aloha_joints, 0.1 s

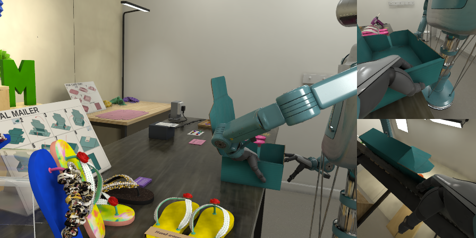R joints -22 34 -33 76 21 55 -1, 275 -219 835, 73 39 -56, 49 27 83, 96, tips 15 -13 123, 21 104 125, 4 106 125. L joints 67 37 -97 66 126 -79 -64, 349 205 934, -59 11 -80, 7 99 8, 6, tips 19 -36 124, 21 -56 125, 4 -58 124. Torso joints 439. Base. Camera 294 1310 1337, 32 -93 -19, -94 -33 4
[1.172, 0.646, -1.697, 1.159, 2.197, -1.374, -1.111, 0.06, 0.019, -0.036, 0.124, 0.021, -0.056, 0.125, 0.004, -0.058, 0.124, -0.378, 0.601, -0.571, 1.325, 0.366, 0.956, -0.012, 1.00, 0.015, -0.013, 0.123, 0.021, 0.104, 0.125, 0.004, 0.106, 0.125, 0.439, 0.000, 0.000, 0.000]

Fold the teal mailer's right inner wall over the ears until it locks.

[1.150, 0.615, -1.699, 1.086, 2.218, -1.410, -1.132, 0.00, 0.016, -0.045, 0.121, 0.021, -0.051, 0.122, 0.004, -0.056, 0.124, -0.481, 0.670, -0.499, 1.567, 0.415, 0.801, -0.068, 1.00, 0.015, -0.012, 0.123, 0.021, 0.106, 0.124, 0.004, 0.106, 0.125, 0.439, 0.000, 0.000, 0.000]
